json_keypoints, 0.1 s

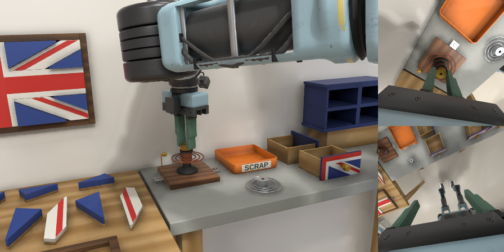R 362 59 376, 0 0 -100, 0 -100 0, 110. L 609 388 87, 1 0 -100, -85 -52 -1, 25. Camera -129 503 317, 96 -16 -25, -17 -98 -4
{"right": {"points": [361.5, 59.3, 496.2, 361.5, 124.5, 376.3, 361.6, -5.5, 376.1]}, "left": {"points": [608.5, 388.0, 206.8, 590.0, 376.5, 86.6, 628.3, 399.7, 86.9]}}

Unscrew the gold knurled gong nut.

{"right": {"points": [361.4, 59.4, 496.3, 361.4, 124.5, 376.4, 361.5, -5.5, 376.3]}, "left": {"points": [608.5, 387.6, 206.6, 604.1, 379.3, 86.6, 613.9, 396.8, 86.7]}}
